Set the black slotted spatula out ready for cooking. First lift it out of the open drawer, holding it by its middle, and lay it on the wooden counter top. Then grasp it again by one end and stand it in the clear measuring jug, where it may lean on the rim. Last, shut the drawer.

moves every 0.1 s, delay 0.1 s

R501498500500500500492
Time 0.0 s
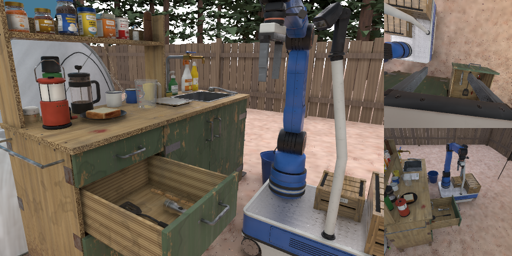C516 R564519472500600499445499417128

R495502500
R486508499501500501479
R475517498
R465524496501500502488
R457528496501500503500
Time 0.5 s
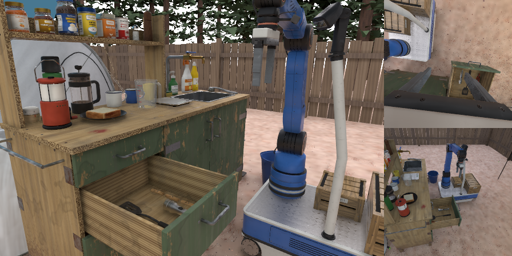C516 R557524472499600500445500417096

R455530496502500503491
R455531497502500503500
R455532496502500503492
R456532497
R457533496501499503493
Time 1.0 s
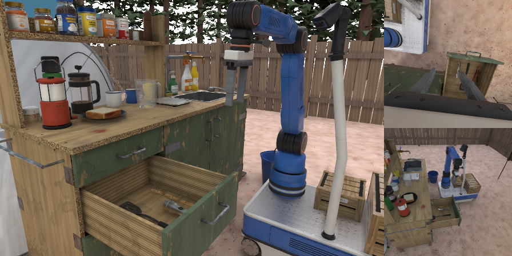C516 R533541469495600503445500417078

R457532497501499503500
R457532496502500503495
R456534496502500503500
R458535496502500503496
R459535496501500503500
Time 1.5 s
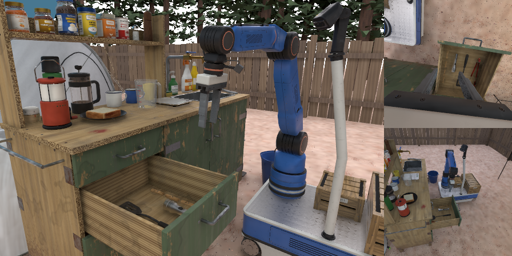C516 R509560467492599506445501416062

R460535496501500503496
R461537495501500503500
R462539494501500503497
R464540493
R465540492501499502500
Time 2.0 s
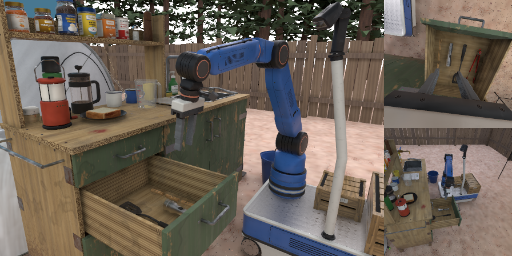C516 R488580464488599508445500416055

R467542491
R469543490501500502497
R470544490
R472545489
R474545489
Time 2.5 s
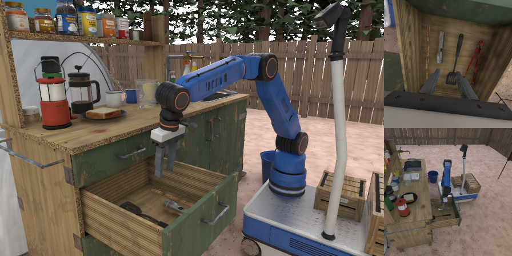C516 R471604459486599510445501416052

R476544488
R480538490
R486530492
R492517495
R497506498
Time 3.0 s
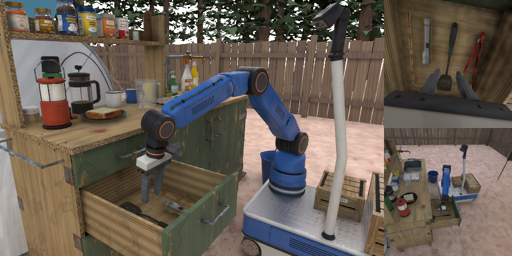C516 R461624453486599510445501416052

hold
hold
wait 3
R502496500
hold
R502496500
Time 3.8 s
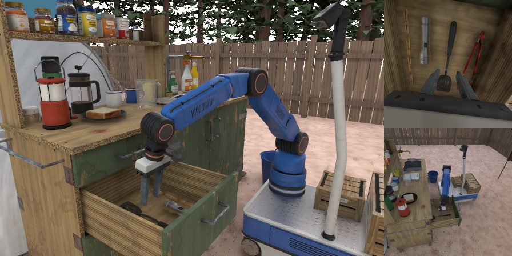C516 R461625453486599510445500416052

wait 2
R500507501500500501495
R499518503500500501487
R499531504
R499537505500501500486
R500536504
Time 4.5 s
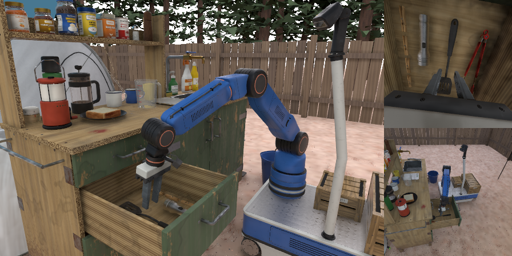C516 R460632454485598510445500416039

R499529503
R500521501
R500514500
hold
R501499500
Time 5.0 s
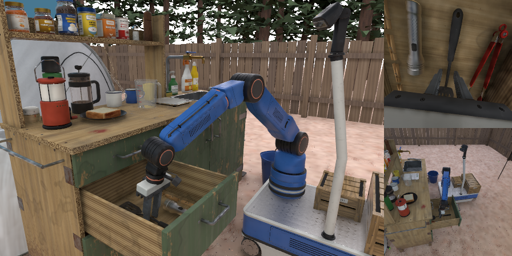C516 R460648455485598510445500417036

R501497501500500500464
hold
hold
hold
hold
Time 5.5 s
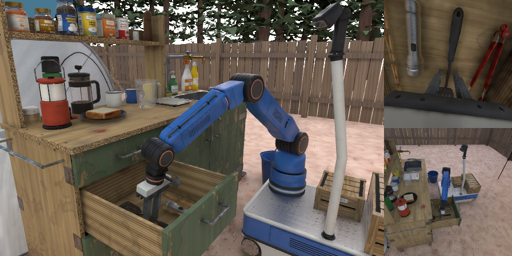C516 R460648455486598510445500417022

hold
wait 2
R502487499499500500500
R504474497498499498500
R508458495497496496500
R510452494497493494500
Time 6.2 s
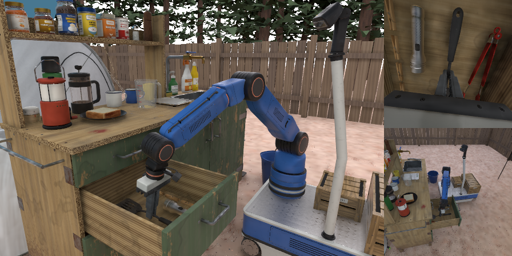C516 R461642454487599508446500416008

R512453494497488493500
R512459494497484492500
R512463494497482492500
R512462495497482493500
R512459496498482494500
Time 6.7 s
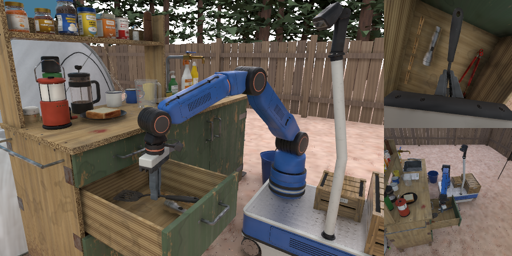C516 R466620451499600501469501405008

R512454496498481496500
R512450496499481499500
R513447498499481501500
R512445499500480502500
R510443501500480504500
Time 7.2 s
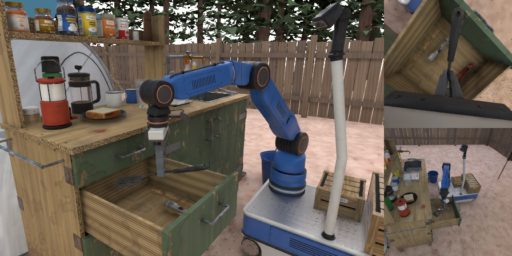C516 R472596450502600499503499400008

R507445504500481505500
R504447509499481505500
R497452516498481504500
R490454523498481505500
R483459530498482505500
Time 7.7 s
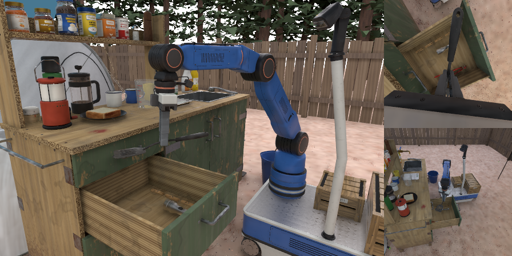C516 R473570455495600496538499407008

R478464536498482505500
R472472541497483505500
R469477542497485505500
R466486543498486503500
R464493542499487502500
